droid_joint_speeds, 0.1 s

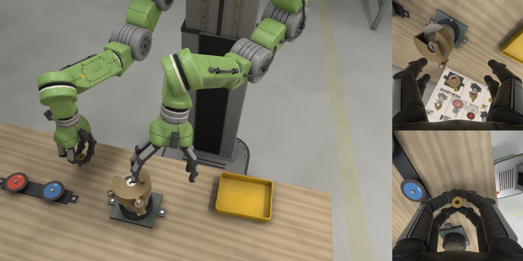R joints 11 -14 61 62 131 134 -43, 498 -275 60, 6 0 -100, -95 29 -6, 0, tips 19 -6 147, 18 7 147, -18 6 146, -18 -7 146. L joints -25 -4 66 62 129 129 92, 559 -4 190, 36 -7 -93, -39 90 -22, 116, tips 18 66 147, 18 -66 147, -18 -66 147, -18 66 147. Torso joints 772. Base. Camera 941 148 859, -61 -13 -78, -25 97 3

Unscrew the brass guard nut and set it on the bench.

[0.06, 0.19, -0.24, -0.16, 0.02, -0.06, 0.30, 1.00, 0.000, 0.000, 0.000, 0.000, 0.000, 0.000, 0.000, 0.000, 0.000, 0.000, 0.000, 0.000, -0.53, 0.87, -0.33, -0.87, -0.71, 0.13, 0.26, 0.08, 0.000, 0.000, 0.000, 0.000, 0.000, 0.000, 0.000, 0.000, 0.000, 0.000, 0.000, 0.000, -0.001, 0.000, 0.000, 0.00]
